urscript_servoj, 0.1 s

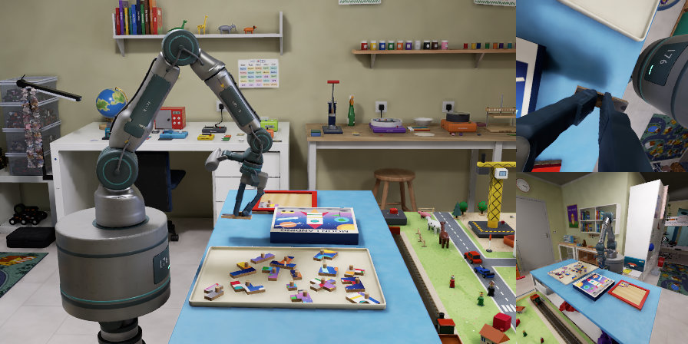R joints -21 24 122 3 50 -78, 376 147 886, -28 -6 -96, -95 -12 28, 10. Torso joints 137. Base. Camera 754 -1665 1475, -16 96 -24, 99 17 -1
servoj([-0.3731, 0.4251, 2.1332, 0.0551, 0.8652, -1.3679])
rq_move(228)
set_torso([0.137])
set_base([0.000, 0.000, 0.0000])

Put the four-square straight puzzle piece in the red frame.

servoj([-0.5398, 0.4891, 2.0185, 0.0258, 0.9190, -1.4497])
rq_move(231)
set_base([0.000, 0.000, 0.0001])
